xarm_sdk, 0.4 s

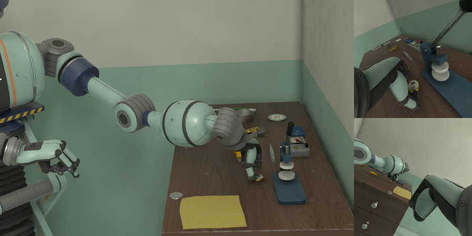R 500 -2 123, 28 49 -83, 63 56 54, 0, tips 21 44 80, 18 46 124, 6 44 75, -10 40 66. L 684 444 15, 20 13 -97, 51 -86 -1, 30, tips 16 -16 107, 16 -78 108, 6 -43 74, -10 -40 66. Camera 1538 -554 680, -71 61 -35, 66 75 -6
right.set_servo_cartesian([500.5, -2.4, 122.9, 146.8, -8.8, 137.2])
right.set_gripper_position(0)
right.move_thumb(21.3, 44.1, 80.2)
right.move_index(17.5, 45.9, 123.8)
right.move_middle(6.2, 43.5, 74.5)
right.move_ring(-9.9, 40.2, 66.2)
left.set_servo_cartesian([684.2, 443.7, 15.3, -179.1, -13.7, 30.3])
left.set_gripper_position(266)
left.move_thumb(15.9, -15.8, 107.1)
left.move_index(16.1, -78.3, 107.9)
left.move_middle(6.2, -43.3, 73.8)
left.move_ring(-9.9, -40.4, 65.7)

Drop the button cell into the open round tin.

right.set_servo_cartesian([500.3, -2.5, 123.2, 146.8, -8.8, 137.2])
right.move_thumb(21.4, 44.5, 80.1)
right.move_index(16.8, 47.8, 124.3)
right.move_middle(6.5, 43.5, 74.6)
right.move_ring(-9.9, 40.2, 66.1)
left.set_servo_cartesian([683.5, 445.4, 16.1, -178.5, -8.8, 20.3])
left.set_gripper_position(103)
left.move_thumb(17.0, -28.9, 106.6)
left.move_index(17.3, -65.0, 107.5)
left.move_middle(6.2, -43.3, 73.9)
left.move_ring(-9.9, -40.4, 65.8)
